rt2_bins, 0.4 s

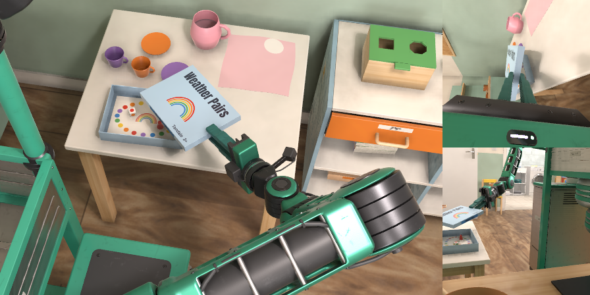R 340 554 124, -63 69 -35, 26 -23 -94, 18. Camera 454 -196 1287, -7 52 -85, 99 16 2

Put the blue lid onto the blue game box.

0 102 150 126 128 125 184 255
